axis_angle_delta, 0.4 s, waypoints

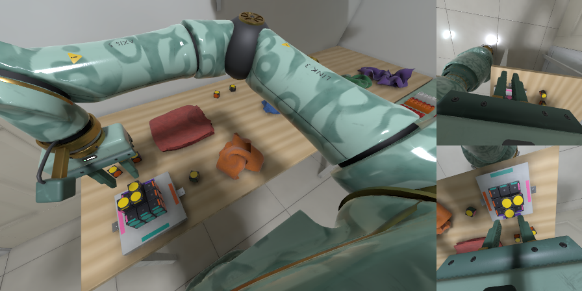R 430 73 156, 0 1 -100, 0 100 1, 36. L 373 312 183, -1 0 -100, 100 -8 -1, 12. Base. Head -30 52. Camera 203 -37 451, 53 -31 -79, -50 -87 0

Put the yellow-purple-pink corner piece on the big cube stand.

right position: 0.2 -8.8 -1.0; rotation: 0.01 0.06 -1.00 23.5
left position: 0.0 0.0 0.0
base: 0.0 0.0 0.0
